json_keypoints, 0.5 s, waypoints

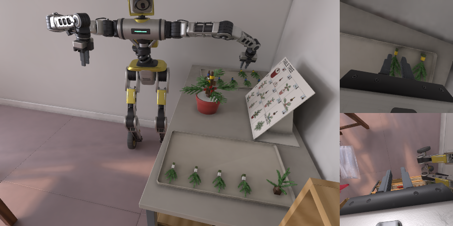R 396 -252 1014, -2 -16 -99, -99 12 0, 25. L -69 730 848, -45 -2 -89, 4 100 -5, 25. Base. Camera 1374 242 1376, -83 -4 -56, -5 100 1
{"right": {"points": [398.2, -232.3, 1132.9, 418.3, -254.3, 1014.4, 373.4, -249.1, 1014.5]}, "left": {"points": [-14.3, 733.3, 955.0, -67.5, 752.9, 846.9, -69.5, 707.8, 849.1]}, "base": [0.0, 0.0, 0.000]}

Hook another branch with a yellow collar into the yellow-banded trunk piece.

{"right": {"points": [398.2, -232.5, 1132.9, 418.3, -254.3, 1014.5, 373.4, -249.1, 1014.5]}, "left": {"points": [-35.7, 730.4, 918.5, -89.6, 750.5, 810.8, -91.9, 705.5, 813.0]}, "base": [0.0, -0.1, 0.000]}
